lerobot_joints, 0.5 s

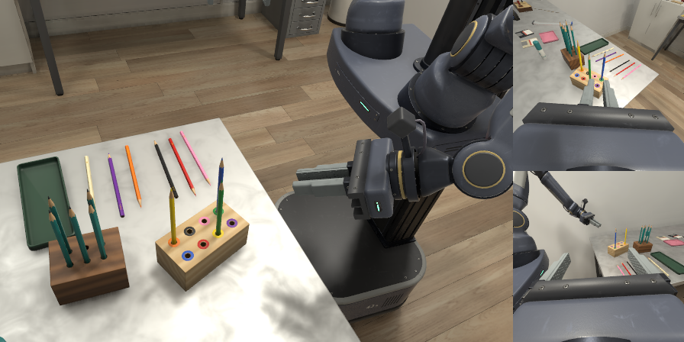R joints 23 34 1 107 62 81 34, 437 -126 256, 8 99 -7, 100 -8 2, 110. L joints 50 20 8 113 72 48 39, 475 349 203, 74 -50 -46, -57 -82 -2, 16. Torso joints 538. Camera 711 698 628, -29 -64 -71, -94 31 11
{"right_j1.pos": 22.9, "right_j2.pos": 34.3, "right_j3.pos": 1.3, "right_j4.pos": 107.3, "right_j5.pos": 61.9, "right_j6.pos": 80.5, "right_j7.pos": 34.4, "right_grip.pos": 100, "left_j1.pos": 49.8, "left_j2.pos": 20.3, "left_j3.pos": 7.6, "left_j4.pos": 113.2, "left_j5.pos": 71.8, "left_j6.pos": 47.6, "left_j7.pos": 39.2, "left_grip.pos": 14, "t1.pos": 538.0}

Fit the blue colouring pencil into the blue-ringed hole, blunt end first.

{"right_j1.pos": 22.9, "right_j2.pos": 34.2, "right_j3.pos": 1.3, "right_j4.pos": 107.3, "right_j5.pos": 61.9, "right_j6.pos": 80.6, "right_j7.pos": 34.3, "right_grip.pos": 100, "left_j1.pos": 38.9, "left_j2.pos": 26.3, "left_j3.pos": 6.2, "left_j4.pos": 102.0, "left_j5.pos": 55.3, "left_j6.pos": 45.8, "left_j7.pos": 56.0, "left_grip.pos": 14, "t1.pos": 538.0}
